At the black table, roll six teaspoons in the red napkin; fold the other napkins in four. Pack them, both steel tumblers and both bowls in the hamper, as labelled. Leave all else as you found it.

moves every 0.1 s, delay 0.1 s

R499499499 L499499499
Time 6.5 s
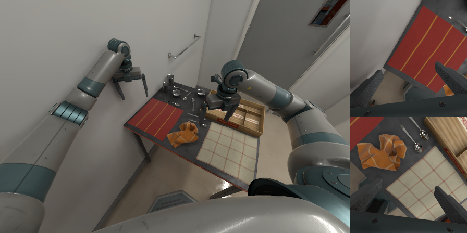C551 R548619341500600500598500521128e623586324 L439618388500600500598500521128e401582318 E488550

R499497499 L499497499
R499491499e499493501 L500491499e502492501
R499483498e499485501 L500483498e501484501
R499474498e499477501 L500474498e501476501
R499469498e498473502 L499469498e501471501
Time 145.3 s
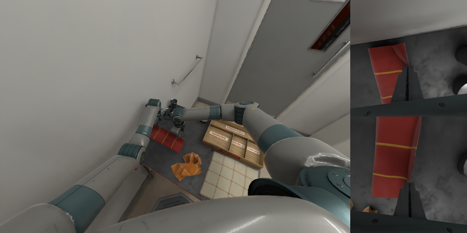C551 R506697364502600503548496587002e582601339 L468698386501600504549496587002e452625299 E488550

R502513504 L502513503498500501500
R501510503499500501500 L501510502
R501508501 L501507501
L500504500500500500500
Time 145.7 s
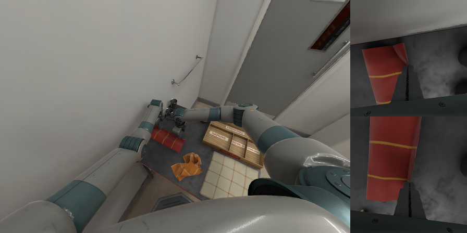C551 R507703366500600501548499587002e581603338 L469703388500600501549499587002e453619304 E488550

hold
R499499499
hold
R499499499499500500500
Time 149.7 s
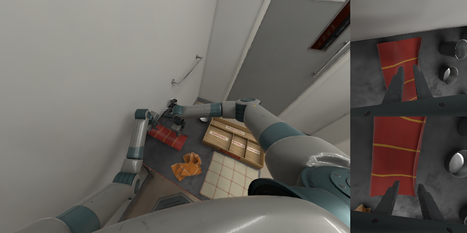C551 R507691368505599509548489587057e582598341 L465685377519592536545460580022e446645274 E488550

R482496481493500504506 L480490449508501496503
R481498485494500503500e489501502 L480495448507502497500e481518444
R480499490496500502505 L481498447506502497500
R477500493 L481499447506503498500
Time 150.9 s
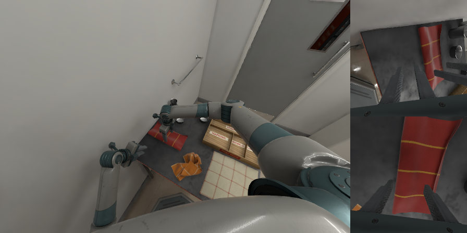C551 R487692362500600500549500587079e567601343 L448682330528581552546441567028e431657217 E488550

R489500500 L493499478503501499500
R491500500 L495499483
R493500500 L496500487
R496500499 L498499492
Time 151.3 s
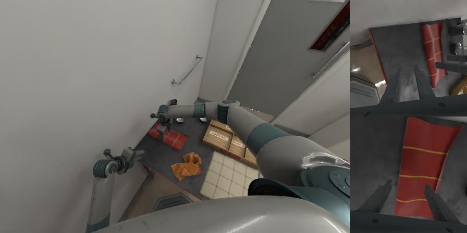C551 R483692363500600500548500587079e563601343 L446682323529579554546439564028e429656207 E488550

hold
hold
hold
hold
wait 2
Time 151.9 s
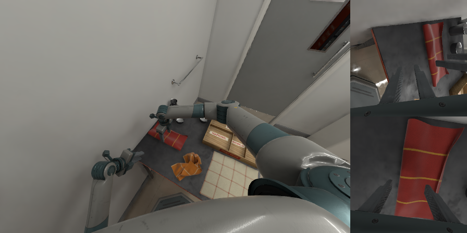C551 R482692363500600500548500587079e562602342 L446682322529579554546439564028e428656205 E488550

L501500500
hold
hold
L500499499
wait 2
R498504500
R495509501500500500497
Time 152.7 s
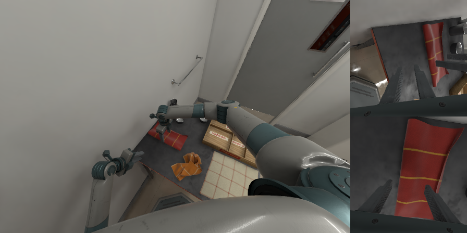C551 R482692363500600500548500587079e562602342 L446682322529579554546439564028e428656205 E488550

R493515502
R492519503
R494521502
R496522500
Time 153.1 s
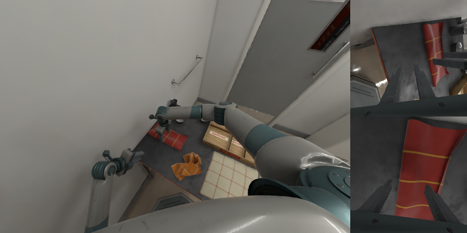C551 R481697363500600499548501587079e558604341 L446682322529579554546439564028e428656205 E488550

R499520499e491508495
R499518499e492506496
R500514500
R500511500
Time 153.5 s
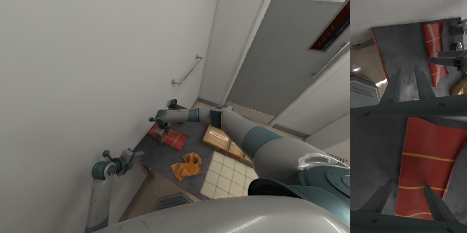C551 R479704364500600499548501587076e555607340 L446682322529579554546439564028e428656205 E488550

hold
hold
hold
hold
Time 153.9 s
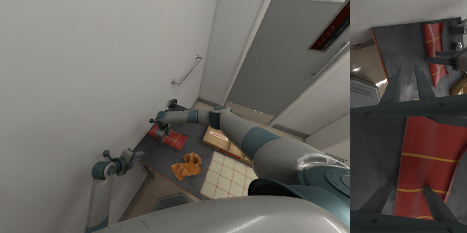C551 R479707364500600500548500587076e554608339 L446682322529579554546439564028e428656205 E488550

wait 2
R501499499500500500495
hold
R501499499500500500495
hold
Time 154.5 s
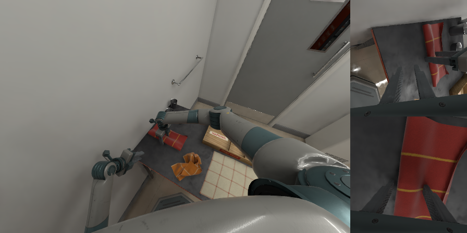C551 R479707364500600500548500587065e554608339 L446682322529579554546439564028e428656205 E488550

R500499499500500500495
hold
R500499499500500500495
hold
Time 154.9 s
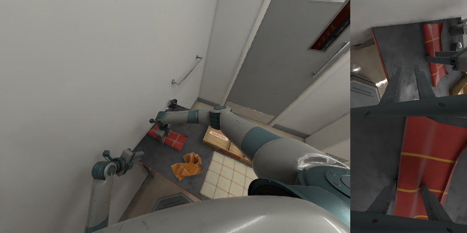C551 R479707364500600499548501587056e554608339 L446682322529579554546439564028e428656205 E488550

R501499499501500500495
hold
R501499499500500500497
hold
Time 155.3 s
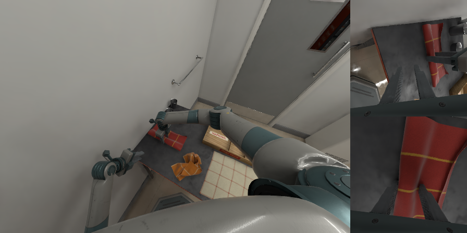C551 R479707364500600500548500587048e554608339 L446682322529579554546439564028e428656205 E488550

hold
hold
R500499499501500500495
hold
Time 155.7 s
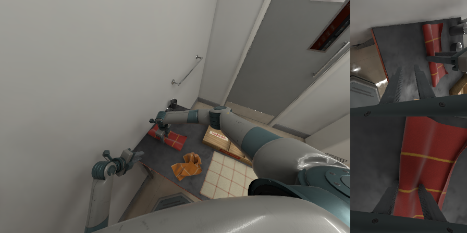C551 R480707364500600499548500587043e554608339 L446682322529579554546439564028e428656205 E488550

R500499499500500500495
hold
R501500499500500500495
hold
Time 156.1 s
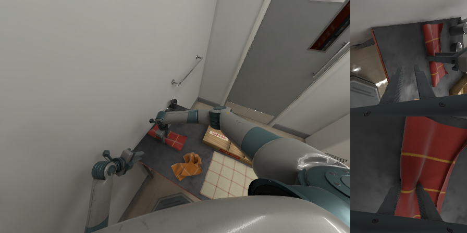C551 R479707364500600500549500587033e554608339 L446682322529579554546439564028e428656205 E488550

R501500499500500500497
hold
hold
hold
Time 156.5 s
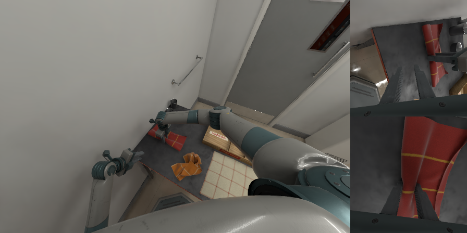C551 R479707364500600500549500587030e554608339 L446682322529579554546439564028e428656205 E488550

hold
hold
hold
hold
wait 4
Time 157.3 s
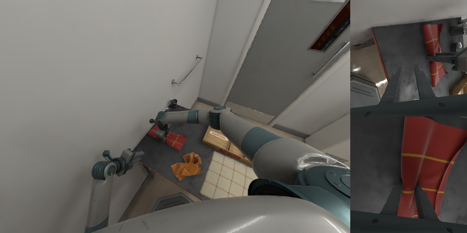C551 R479707364500600500549500587030e554608339 L446682322529579554546439564028e428656205 E488550

hold
hold
hold
hold
hold
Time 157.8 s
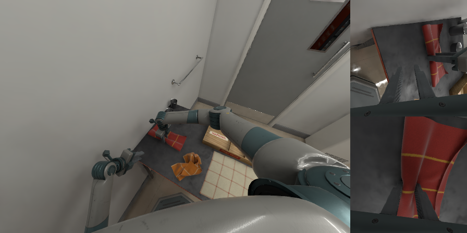C551 R479707364500600500549500587030e554608339 L446682322529579554546439564028e428656205 E488550

hold
hold
hold
hold
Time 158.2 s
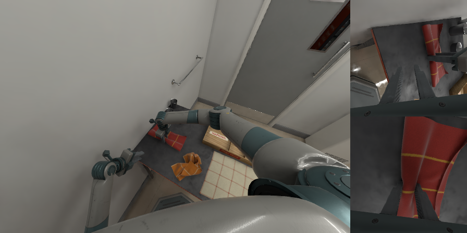C551 R479707364500600500549500587030e554608339 L446682322529579554546439564028e428656205 E488550

hold
hold
hold
hold
hold
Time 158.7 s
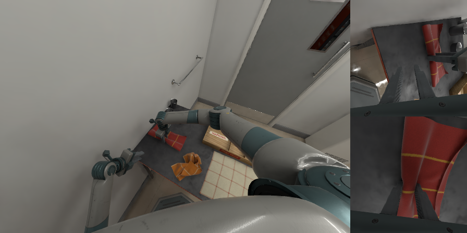C551 R479707364500600500549500587030e554608339 L446682322529579554546439564028e428656205 E488550

hold
hold
hold
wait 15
R500499499500500500495
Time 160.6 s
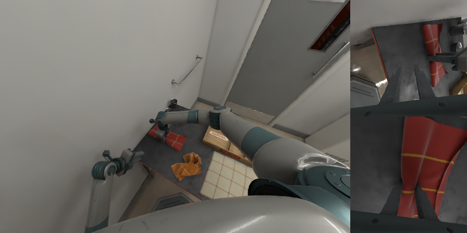C551 R479707364500600500549500587030e554608339 L446682322529579554546439564028e428656205 E488550

hold
R500499499500500500495
hold
R501499499500500500495
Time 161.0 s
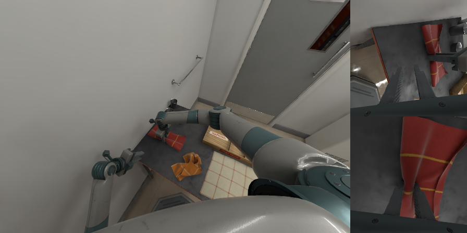C551 R479707364500600499549500587023e554608339 L446682322529579554546439564028e428656205 E488550

hold
R501499499501500500495
hold
R500499499500500501495
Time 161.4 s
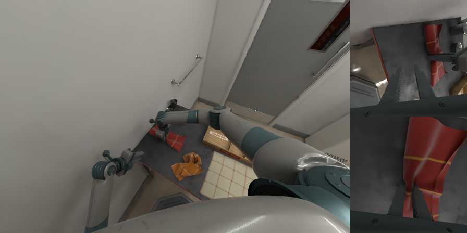C551 R479707364500600500549500587015e554608339 L446682322529579554546439564028e428656205 E488550

hold
R501500500500500500497
hold
R501500500500500500497
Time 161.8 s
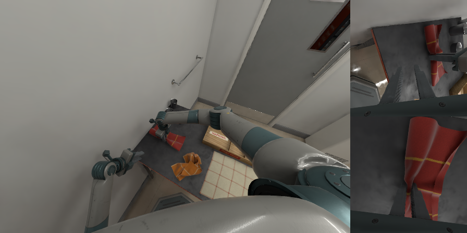C551 R479707364500600500549500587011e555608339 L446682322529579554546439564028e428656205 E488550

R500500499500500500497
hold
hold
hold
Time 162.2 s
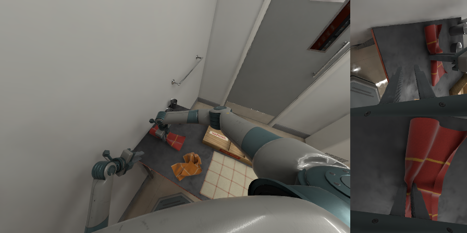C551 R479707364500600500549500587011e554608339 L446682322529579554546439564028e428656205 E488550

hold
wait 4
R501493498
R500486497
R500478497
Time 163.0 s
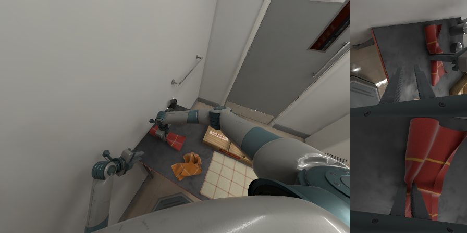C551 R479707364500600500548500587011e554608339 L446682322529579554546439564028e428656205 E488550

R500473496
R500470494500500500497
R499470492
R498471491
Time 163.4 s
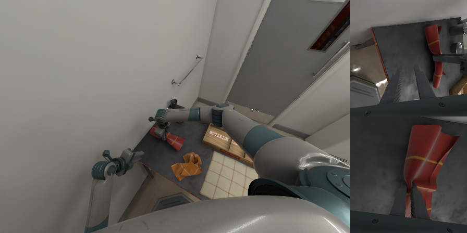C551 R479699363500600500548500587010e557605341 L446682322529579554546439564028e428656205 E488550

R499473490
R499474490
R499477491e503488506
R499481492
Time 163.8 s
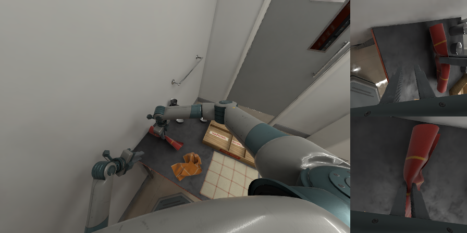C551 R479690360500600500548500588010e559602343 L446682322529579554546439564028e428656205 E488550

R500486494
R500491496
hold
hold
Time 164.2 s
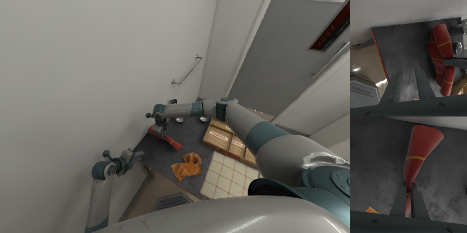C551 R478685358500600500548500587010e560599344 L446682322529579554546439564028e428656205 E488550

hold
hold
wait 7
R504499503
R507500508
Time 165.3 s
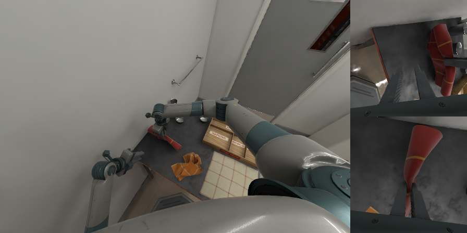C551 R478685358500600500548500588010e560599344 L446682322529579554546439564028e428656205 E488550

R510502514
R511504516
R512508517
R512510516
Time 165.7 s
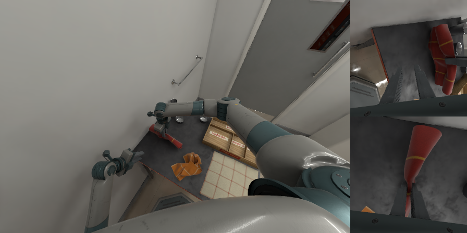C551 R481686362500600500548500588010e561598344 L446682322529579554546439564028e428656205 E488550

R511512516
R510512516
R510512516
R511513516
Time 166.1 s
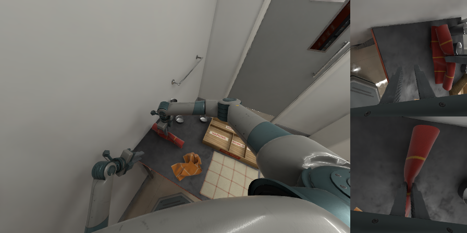C551 R484690367500600500548500588010e563599344 L446682322529579554546439564028e428656205 E488550

R511513515
R511513515
R510513515
R510513516
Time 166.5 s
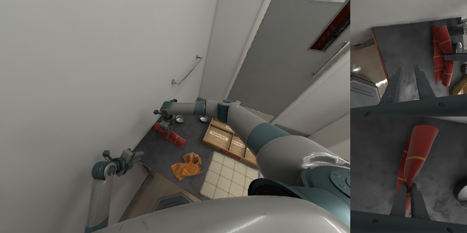C551 R488695373500600499548500587010e563601343 L446682322529579554546439564028e428656205 E488550

R510513516
R511512517
R510512517
R510512516
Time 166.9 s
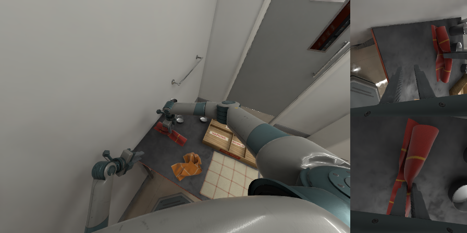C551 R491700379500600499548500587010e562602342 L446682322529579554546439564028e428656205 E488550

R509511515
R509510513
R507508511
R506506508
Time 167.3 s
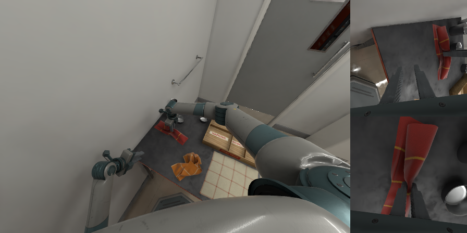C551 R494704384500600500548500587010e560604341 L446682322529579554546439564028e428656205 E488550

hold
hold
R501500500
hold
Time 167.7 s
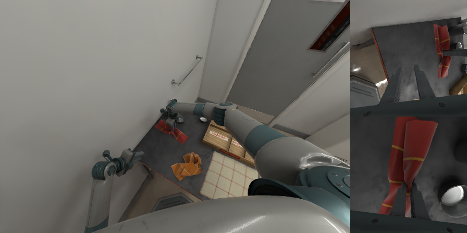C551 R496706386500600500548500588010e559604341 L446682322529579554546439564028e428656205 E488550

hold
hold
hold
hold
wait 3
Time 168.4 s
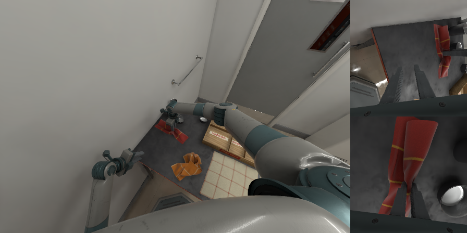C551 R496706387500600500548500588010e559604341 L446682322529579554546439564028e428656205 E488550

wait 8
R500500499
R500501499500500500524
hold
R500501499
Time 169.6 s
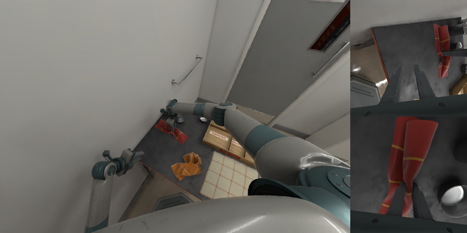C551 R496706387500600500548500587032e559604341 L446682322529579554546439564028e428656205 E488550

hold
hold
hold
hold
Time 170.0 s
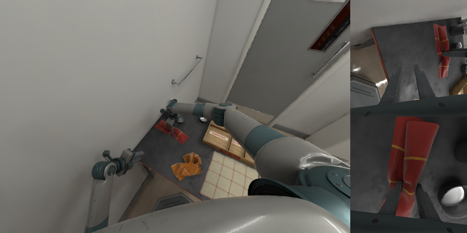C551 R496706386500600500548500588034e559605341 L446682322529579554546439564028e428656205 E488550

hold
hold
hold
hold
hold
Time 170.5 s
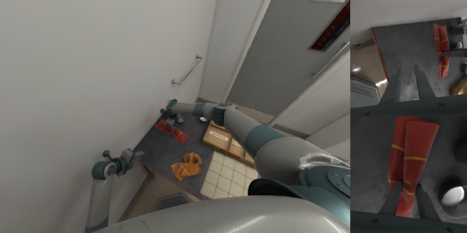C551 R496706386500600500548500588034e559605341 L446682322529579554546439564028e428656205 E488550

hold
hold
hold
hold
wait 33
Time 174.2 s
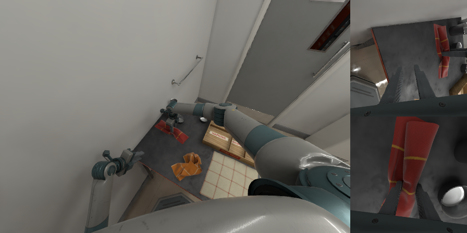C551 R496706387500600500548500588034e559605341 L446682322529579554546439564028e428656205 E488550

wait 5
R500497499
R501492499
R501485499e505491505
R502478498e509487507
R502474497500500500509
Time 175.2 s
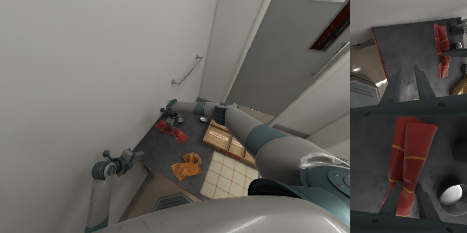C551 R496704387500600500549500587034e560604341 L446682322529579554546439564028e428656205 E488550

R503472495
R504472493500500500514
R504475491
R505478491500500500505
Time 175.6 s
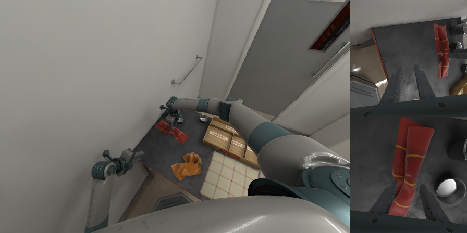C551 R497695385500600500548500587055e565599344 L446682322529579554546439564028e428656205 E488550

R503482492
R503486493
hold
hold
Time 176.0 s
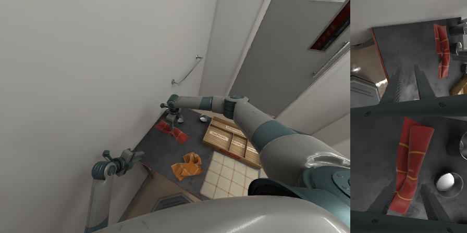C551 R498689383500600501548500588060e569596345 L446682322529579554546439564028e428656205 E488550

hold
hold
R500491494500500500495
R501482489
R501475485500500500495
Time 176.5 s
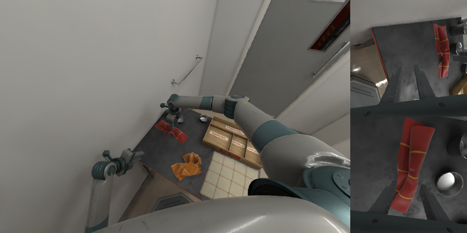C551 R498688382500600500548500588055e570596345 L446682322529579554546439564028e428656205 E488550

R501474485
R500474485499500500495
R501476485e508488504
R501483489499500500495
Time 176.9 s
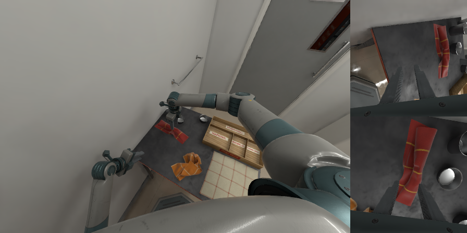C551 R498679377500600500548500587047e574593346 L446682322529579554546439564028e428656205 E488550

hold
R500497497500500500495
R500499499
R500499499500500500495
